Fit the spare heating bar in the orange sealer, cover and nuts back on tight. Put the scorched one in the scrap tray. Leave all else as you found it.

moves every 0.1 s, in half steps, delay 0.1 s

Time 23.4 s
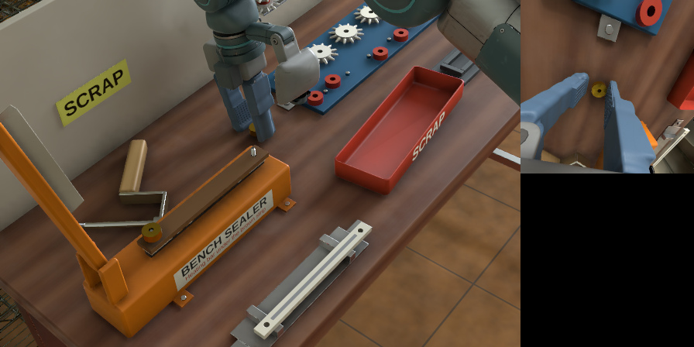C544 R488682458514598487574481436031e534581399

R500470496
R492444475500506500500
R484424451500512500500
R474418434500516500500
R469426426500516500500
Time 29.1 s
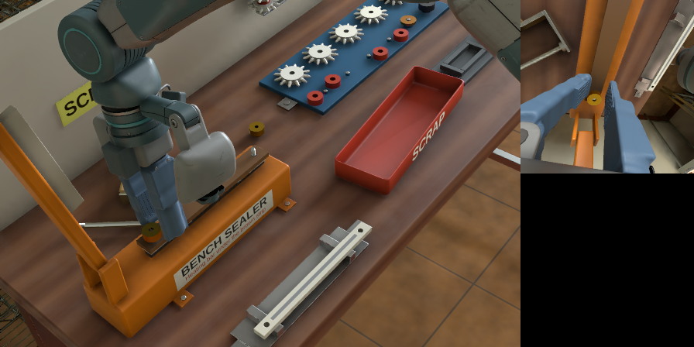C544 R461662391511598483575481436028e527552363

R479498492
R520496538
R552496562
R551496550
R527498510
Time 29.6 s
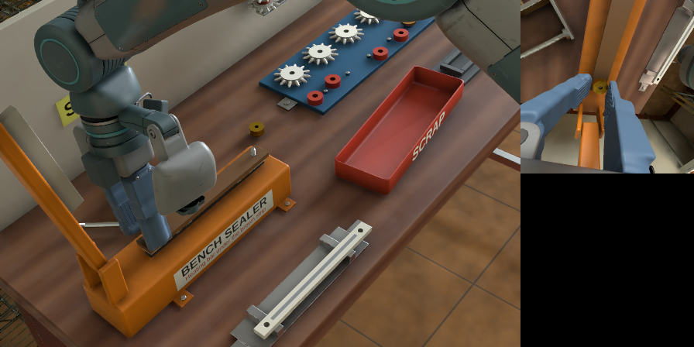C544 R459662391511598483575481436027e525553363

R484498459
R456496434
R456496454
R479498492
R520498538
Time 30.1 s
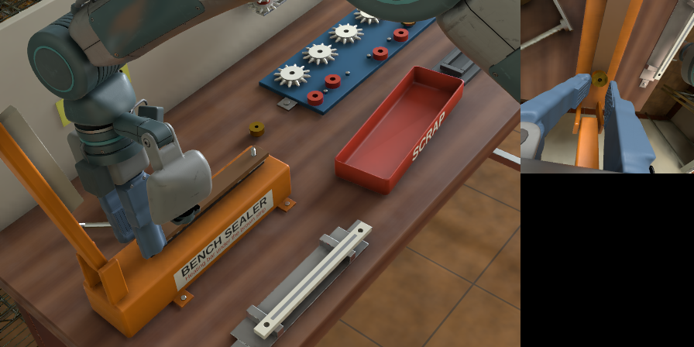C544 R455662385511598484575481436027e524554360

R550498562
R549496550
R527498512
R486496459
R456496434
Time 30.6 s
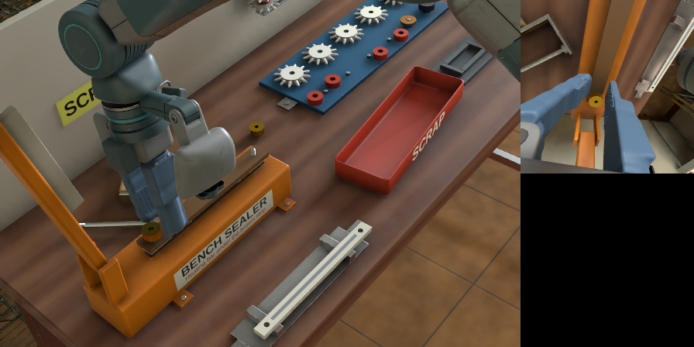C544 R462662394511598483575481436027e527552364

R456496454
R479498492
R520496540
R550498562
R549498550
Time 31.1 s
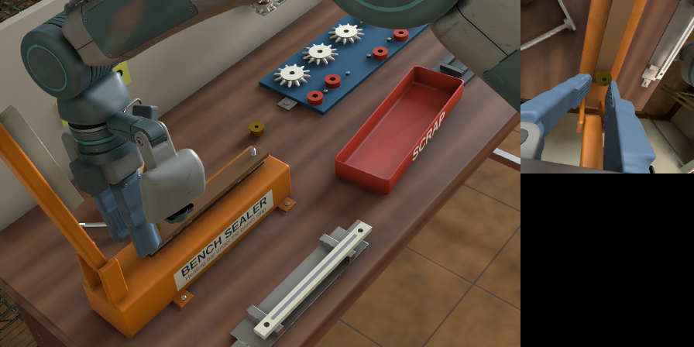C544 R456662387512598483575480437027e524554361

R527498512
R486496461
R456494436
R456496452
R479500490
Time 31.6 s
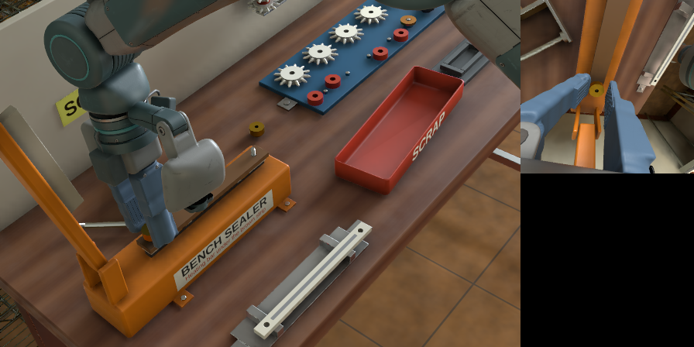C544 R456661386511598484575481436027e524553360

R520498538
R550496564
R549496550
R529498511
R500498474502498498500
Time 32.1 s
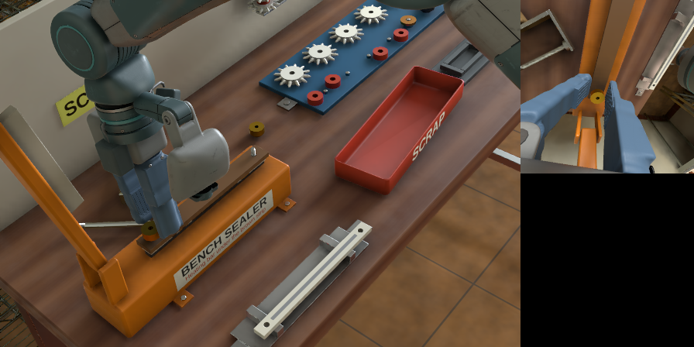C544 R462662394511598483575481436027e527552364

R483496463504498496500
R478500478506500495500
R488504497508500495500
hold
hold
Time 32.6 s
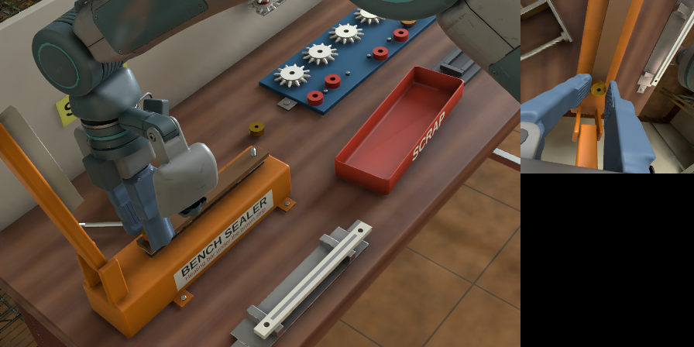C544 R458662390514598487575481436027e524554361

R502496500500500500500
hold
hold
hold
R502498500500500500491
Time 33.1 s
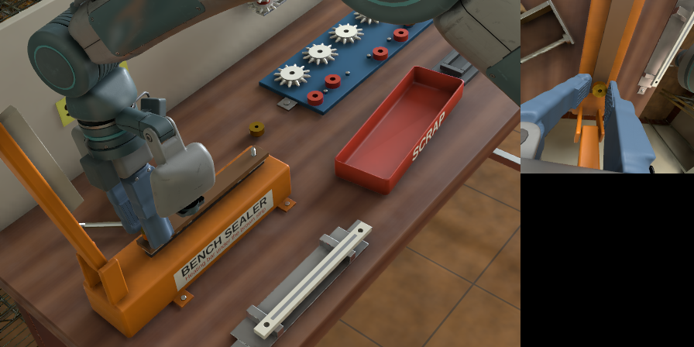C544 R458662390514598488574481436027e524554361

hold
hold
hold
hold
R504494498500500500493
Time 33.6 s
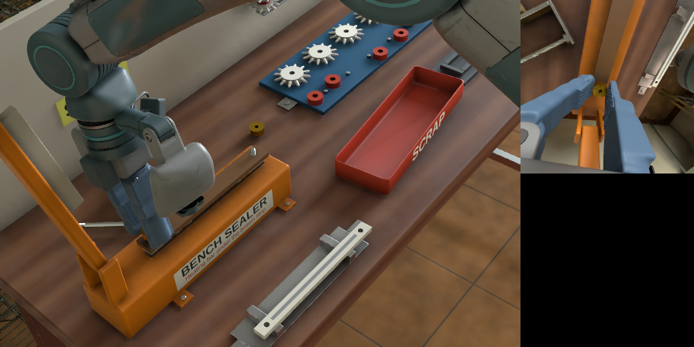C544 R458662390515598487574481436022e524554361

R504492498500500500504
R504492498
R502494500
hold
hold
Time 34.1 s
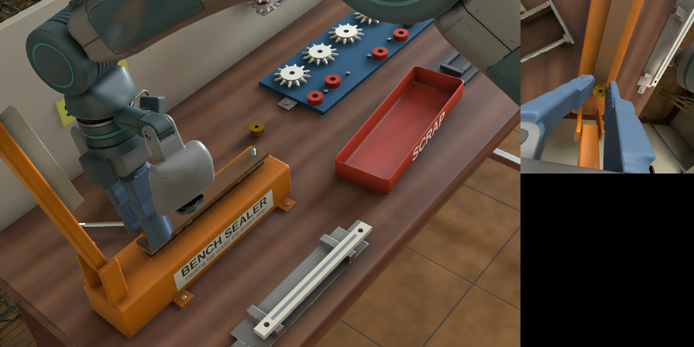C544 R458661390515598487574481436022e524554361

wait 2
R504486498
R504474504
R510462527
R517460557
R523478582
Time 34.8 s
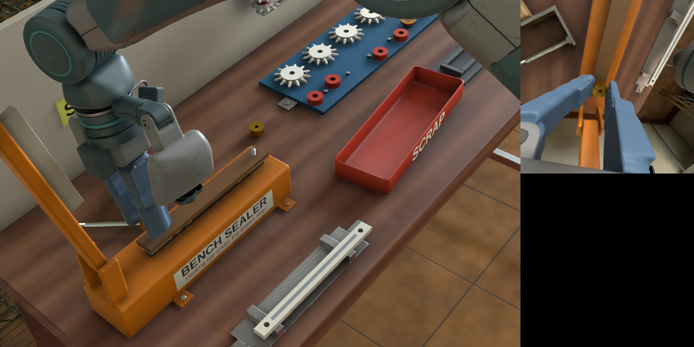C544 R459656393515598488575481436022e526553363

R525502594
R525522596
R525528596
R525532594
R526538590
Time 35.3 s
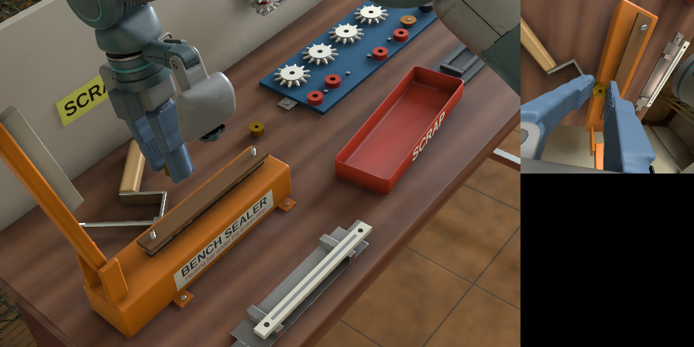C544 R464658415515598487574480436022e526559373

R523552580
R520566568
R515576551
R511574535
R508554517502502502500
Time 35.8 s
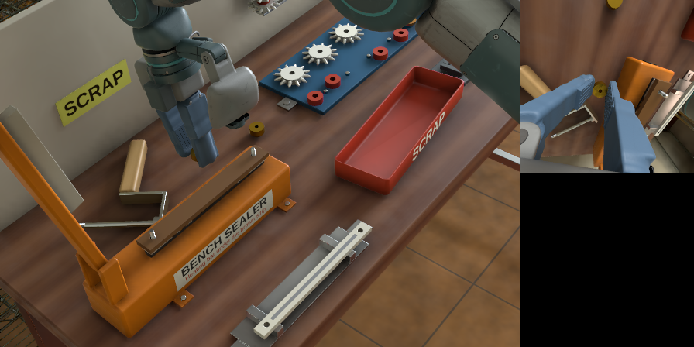C544 R469675436515598487574480436022e525576387

R505532506
R504516498
R504510498
hold
hold
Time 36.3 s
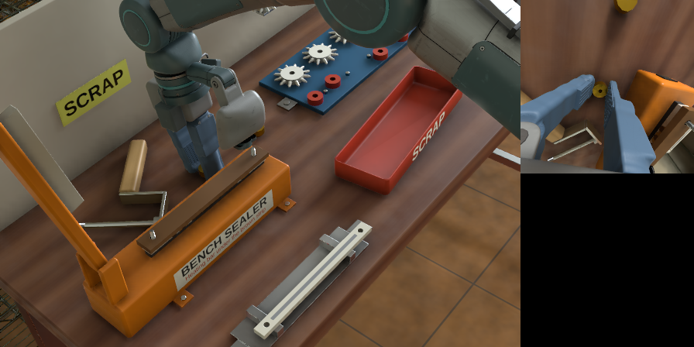C544 R469682437514598488574481435022e524578388

R502498500
hold
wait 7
R504496498500500500510
R504496498500500500509
R502496500
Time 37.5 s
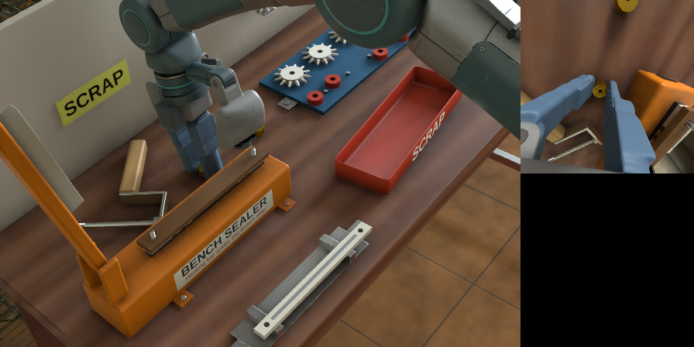C544 R469682437514598488574481435022e524578388

hold
hold
hold
R504498498
hold
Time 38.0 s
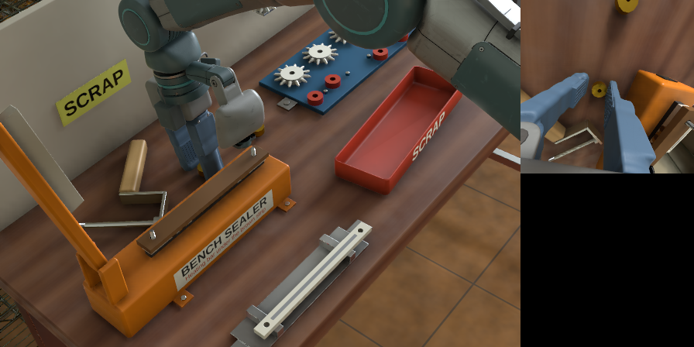C544 R469682437514598488574481435031e524578388

hold
R502494498
R502488498
R502476498
R505454491
R508428481
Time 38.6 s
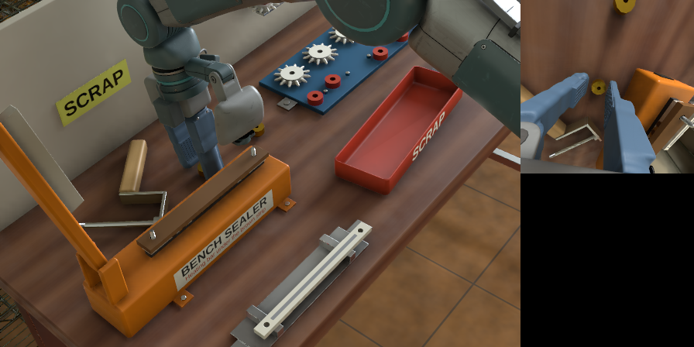C544 R469678437514598487574481435031e525575387

R511414463
R515418442
R517438424
R520460412498498500500
R522482410
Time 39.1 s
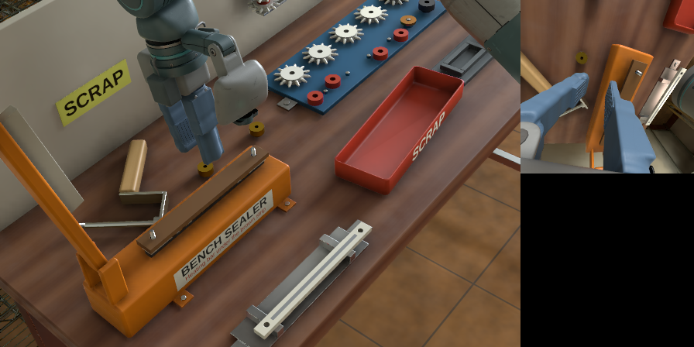C544 R472662422514598488574482436031e531557376

R522496414
R518510436
R509522467
R503526494
R500518502
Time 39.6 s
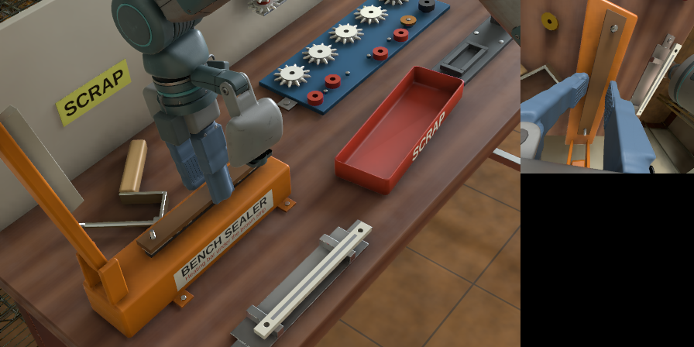C544 R475665409514598487574481436031e532552370

R502506502
hold
hold
R502498498500500500488
hold
hold
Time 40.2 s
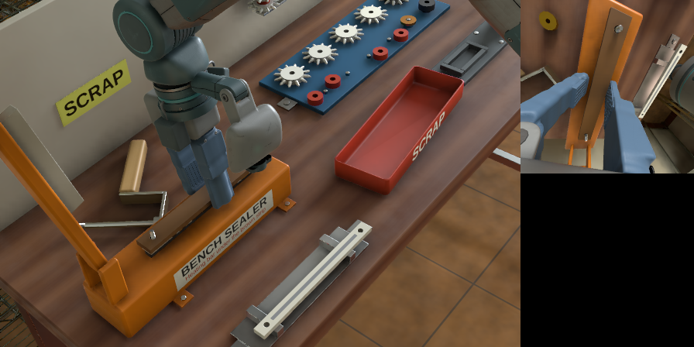C544 R475666409514598487574481436031e531553371

hold
hold
hold
R504496500500500500492
hold
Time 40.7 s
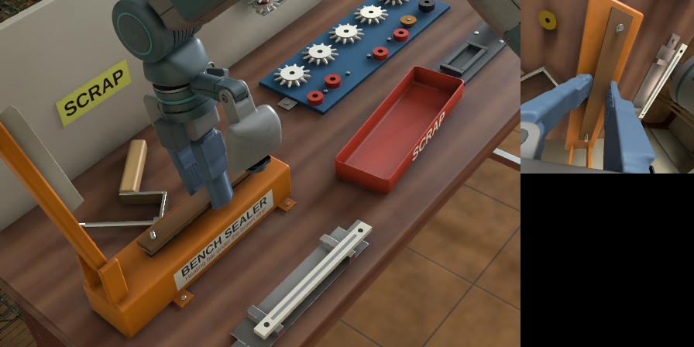C544 R475667409514598487574481436025e531553371

hold
hold
R502490498
R502484498
R502470500
R502458504
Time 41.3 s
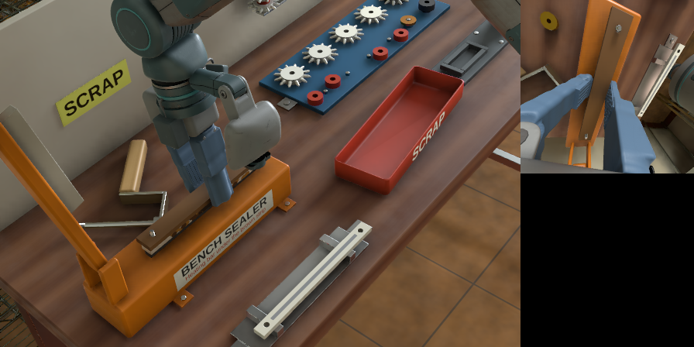C544 R475664409515598487574481436025e532552370

R507444530
R511440557
R516456589
R517484605
R516516609502502500500
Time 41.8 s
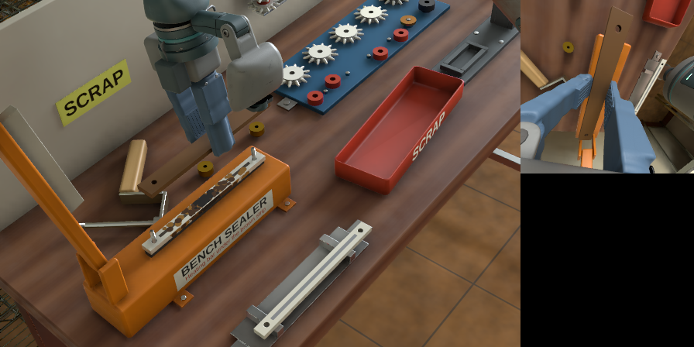C544 R477653422514598487574480436025e535551374

R515540603
R516564589
R515580575
R511590553
R507588535
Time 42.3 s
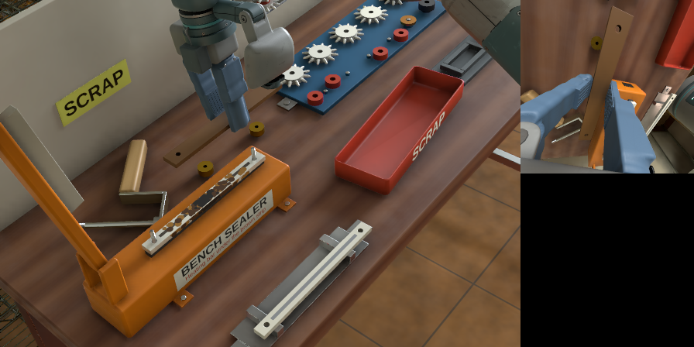C544 R480670447515598487574480435025e532571391

R506564518
R505538506
R502516498
R502508496
R502502498
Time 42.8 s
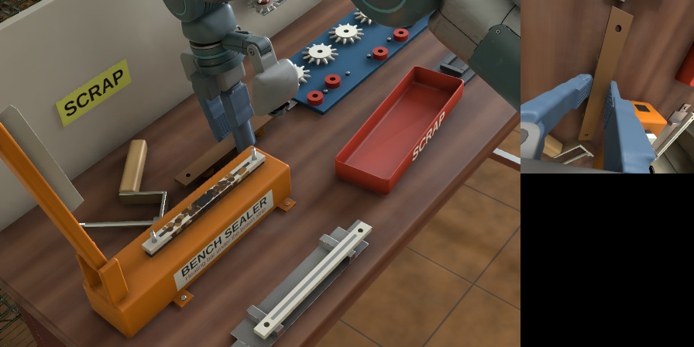C544 R480680449514598488574481435025e530577394

hold
hold
hold
R504498498500500500510
R502498498500500500506
hold
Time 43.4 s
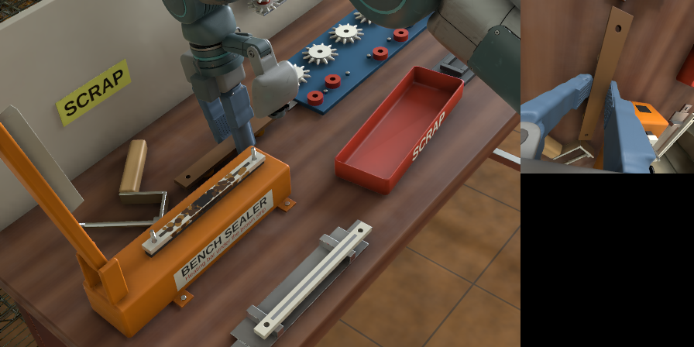C544 R480681449514598488574481435025e530578394

hold
R504490500
R504476500
R503452490
R500426474498500498500
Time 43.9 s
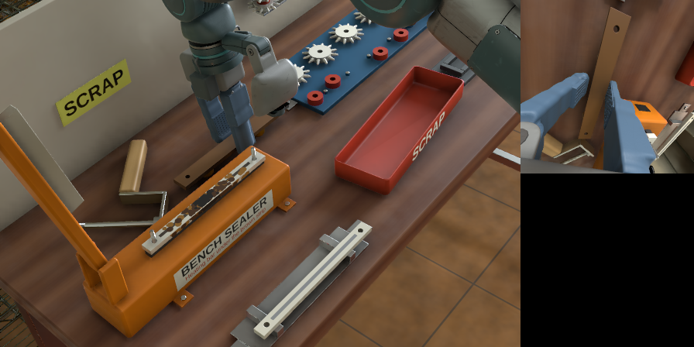C544 R480679449515598487574481435031e530577394

R496414452
R492418436498500496500
R491430420495500494500
R490444411493500495500
R489464405493500495500
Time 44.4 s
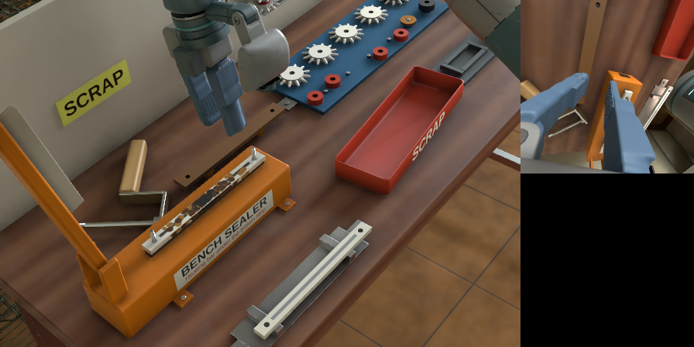C544 R479661437517598486573478436031e532564385

R489488401493500495500
R489510403493500495500
R490524413495500494500
R494528436496498496500
R499522468
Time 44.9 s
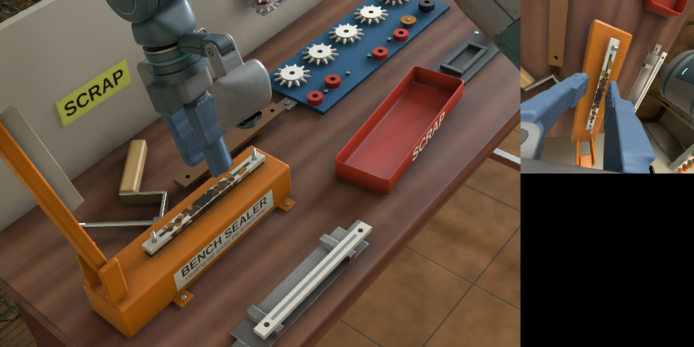C544 R475659413522596482572472437031e530556374

R503514492498500500500
R504508500
R502504500
hold
R502498500
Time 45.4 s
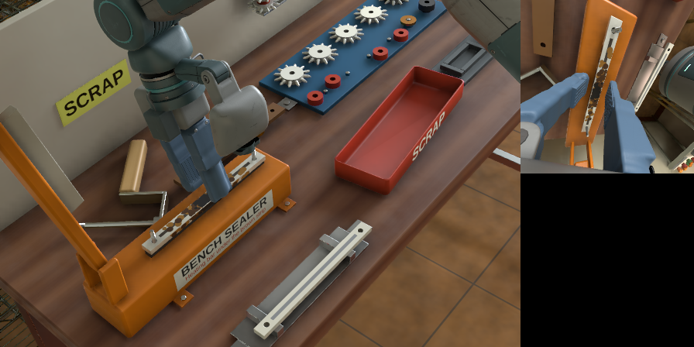C544 R475664409522595481572470438031e528557373

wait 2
R502500500500500500490
R500504500
R500512500
R500516500
R502514500
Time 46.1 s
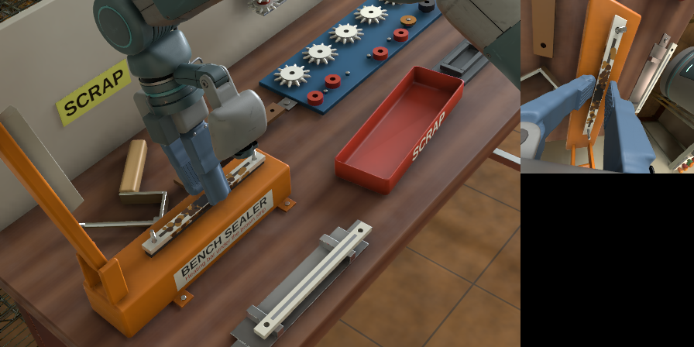C544 R474666409523595481572470438021e528558374

R502506500
R502502500
hold
R502498500
hold
R502498500500500500489
hold
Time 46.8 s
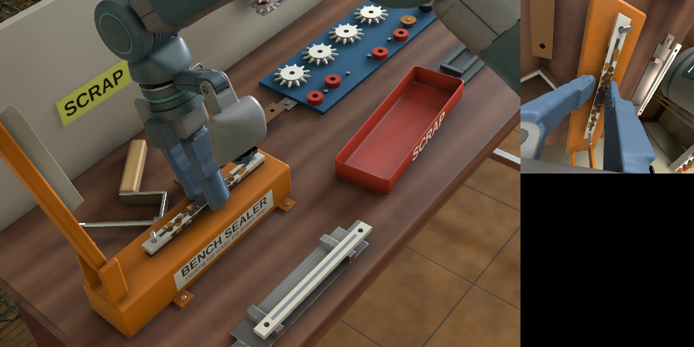C544 R474668410523595480572470438021e527560374

hold
hold
hold
R502498500500500502494
R502498500500500502504
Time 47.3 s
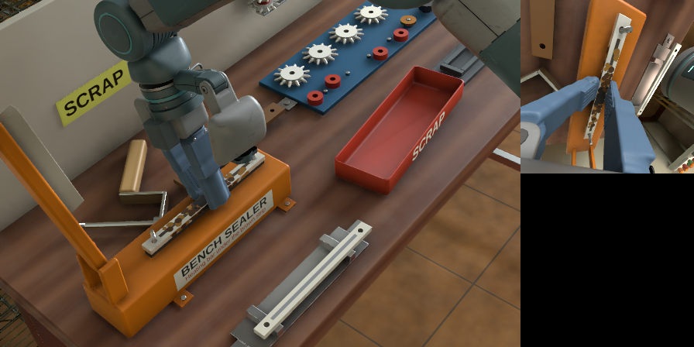C544 R474668410523595480572470438014e527560374

hold
R502498500500500500500
hold
hold
R502490500
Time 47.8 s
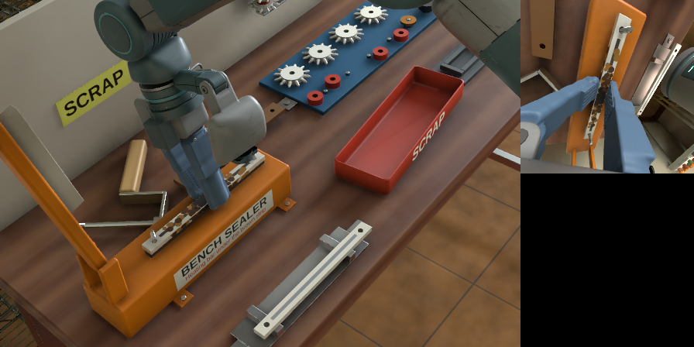C544 R474668410523595480572470438014e527560374

R502480500
R502462500
R506446501
R528432516
R553432531500498500500
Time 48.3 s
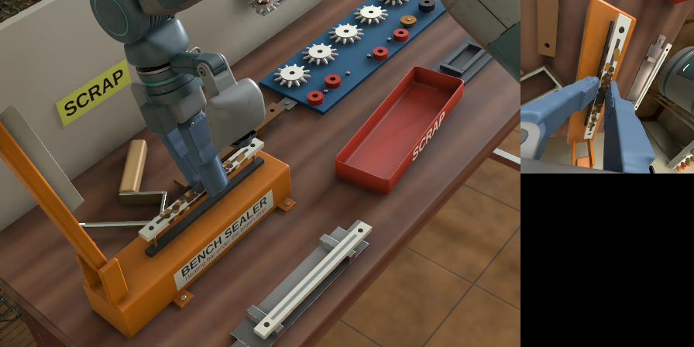C544 R474660410523595481572470438014e528557373

R581450547500496500500
R591472554500496500500
R596492558500496500500
R596502560500494498500
R598512558500494498500
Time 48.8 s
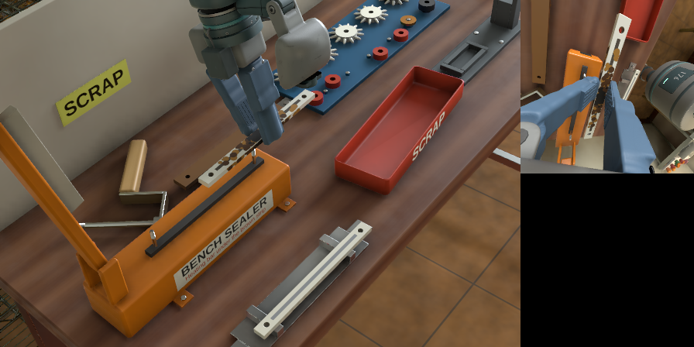C544 R497652425523596481575470440014e542548377

R596518558500494500500
R595526556
R593528556502496500500
R593532554502494498500
R593530556
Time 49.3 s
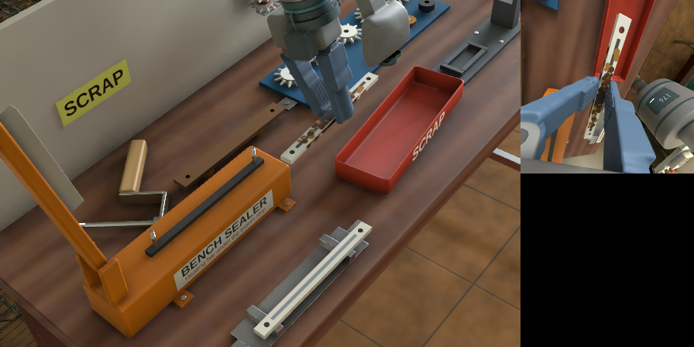C544 R521659440524596482577470444014e552548385

R591532556502496500500
R591532556502494500500
R585532551
R572532544500496500500
R545524526
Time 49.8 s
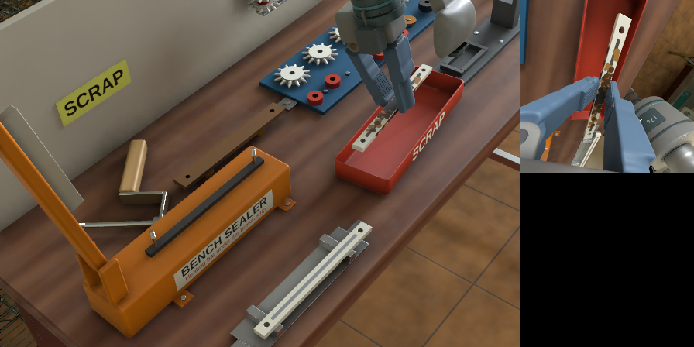C544 R542668454524596483579471447014e561552395

R517518509
R502510498
R498506496
R500502496
hold
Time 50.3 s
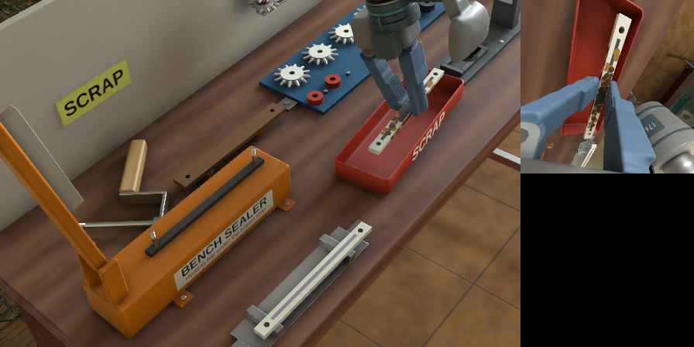C544 R544672455524596483579470447014e561554396

hold
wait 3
R498498498
hold
hold
hold
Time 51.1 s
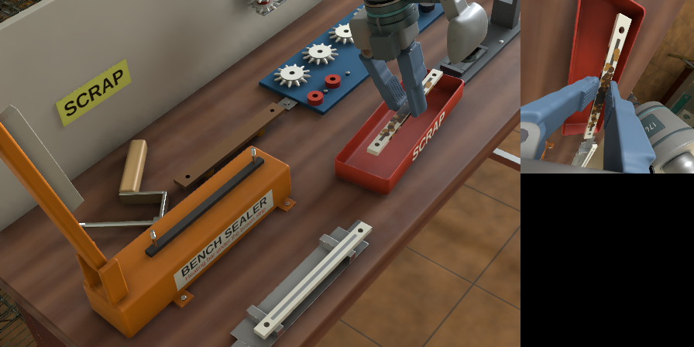C544 R544672455524596483579470447014e561554396

R502524498
R502548498
R502550498
R502528498
R502512496
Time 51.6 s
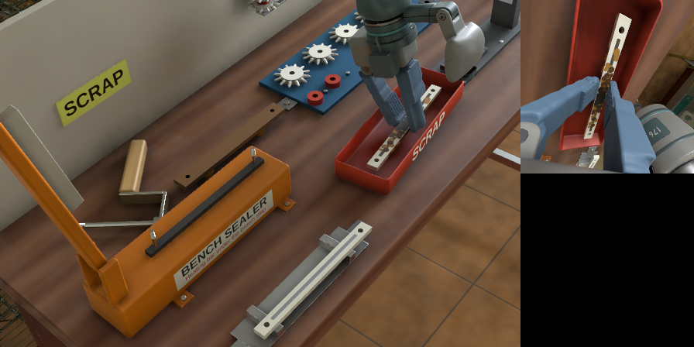C544 R544680455524595483579470447014e559558399

R502506498
R500502498
hold
R500498498
hold
R502498498500500500510
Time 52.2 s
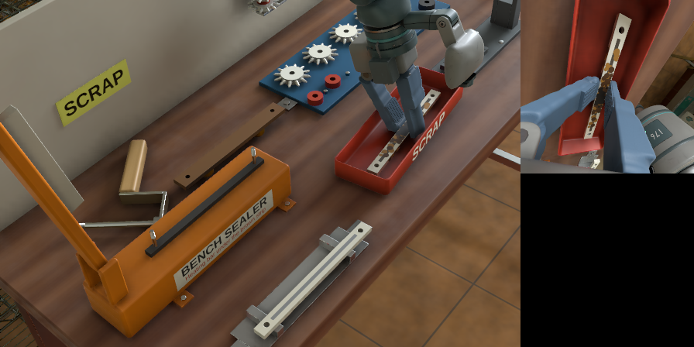C544 R544682455524596483579470447014e559558400

R502498498500500500507
hold
hold
R500496498
R500488498
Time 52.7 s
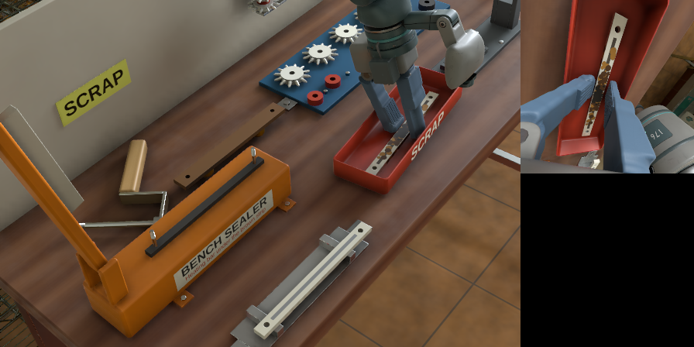C544 R544682455524596483579470447021e559559400

R500478498
R502462498
R499446494
R488434473
R473432446500502500500
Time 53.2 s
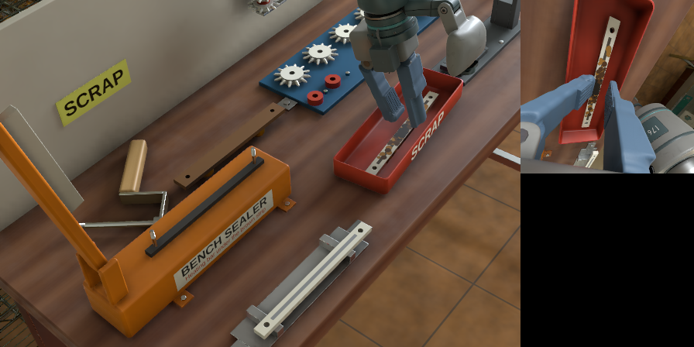C544 R544673454524596483579471447022e560553395

R458452417500504498500
R449476400500506498500
R444494393500506500500
R446498392500506500500
R448500392498506500500
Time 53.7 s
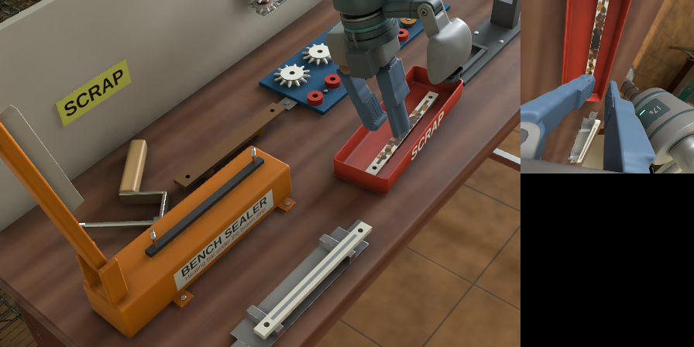C544 R532666432524596483577471444022e556542380

R446502392498508502500
R446504392498508502500
R446506392498506500500
R446508392498506500500
R446512394498506502500
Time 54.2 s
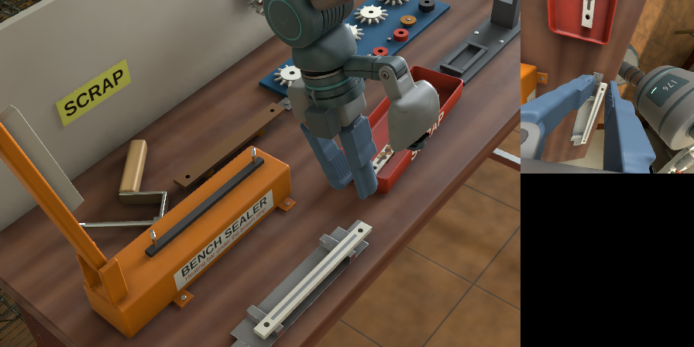C544 R518667405524595482574470440022e550538368

R453520404498506502500
R461528419
R478526452498504500500
R492518483
R502512498
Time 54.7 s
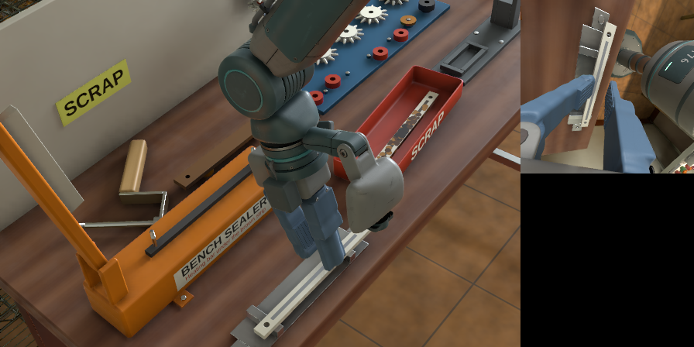C544 R509672386523595481572470437022e544539362

R502510500
hold
hold
hold
hold
hold
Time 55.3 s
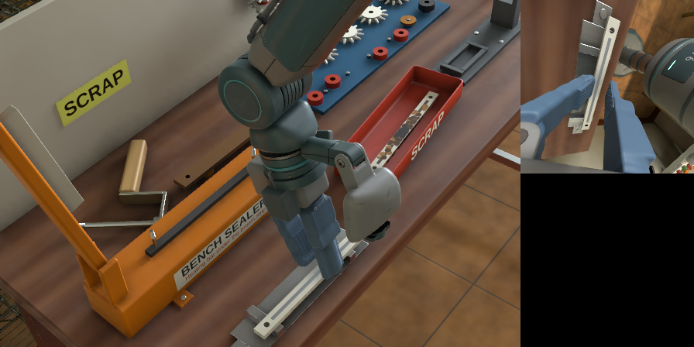C544 R508675386522595480572470437022e543540363

R504498500
R506498501
hold
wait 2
R500506498
R500516498
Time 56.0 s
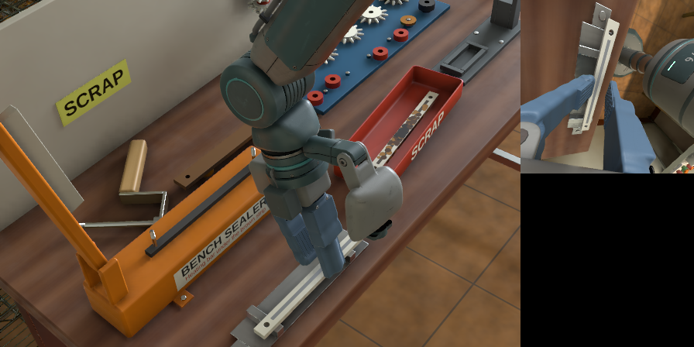C544 R509675386522595480572470437022e543540363

R502522500
R502520500
R502514500
R502506500
R502502500
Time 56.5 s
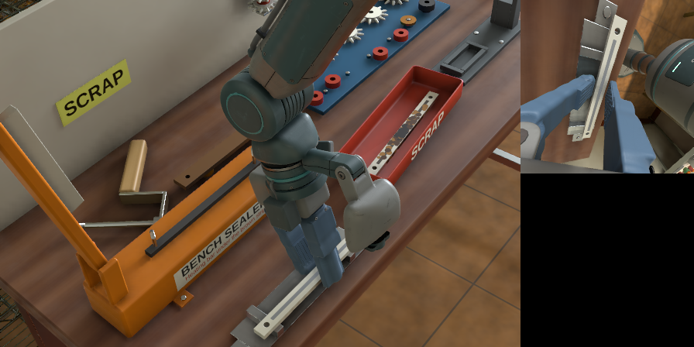C544 R508680386522595480572470437022e540542365

hold
hold
hold
R504496498502500500488
hold
hold
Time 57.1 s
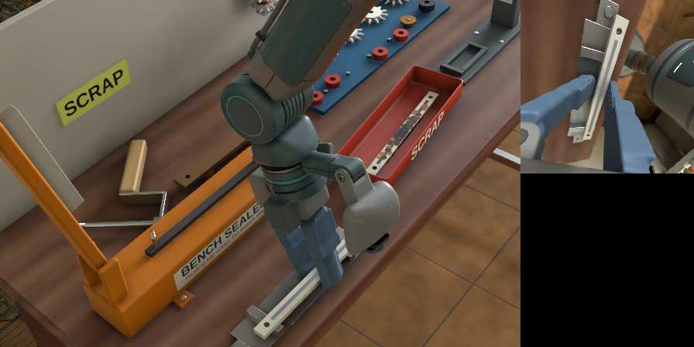C544 R509680386523595481571470437016e540542365

R502498500
R502492500
R502480500500500502494
R491462507
R472446521498500500500
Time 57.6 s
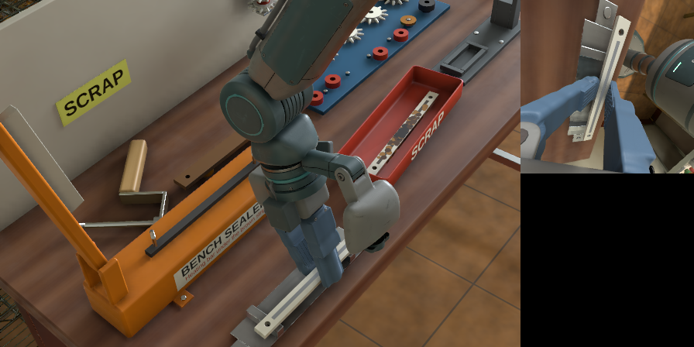C544 R508678386522596481572471437015e542541364

R451438537
R438442546
R434446548500500498500
R432448546
R430454548500498500500
